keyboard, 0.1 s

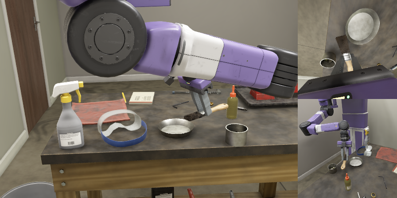R 177 408 1006, 32 92 22, -55 0 83, 27. Camera 504, -1 34 94, 100 3 0

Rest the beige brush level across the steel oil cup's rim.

> d15 s14 q3 x9
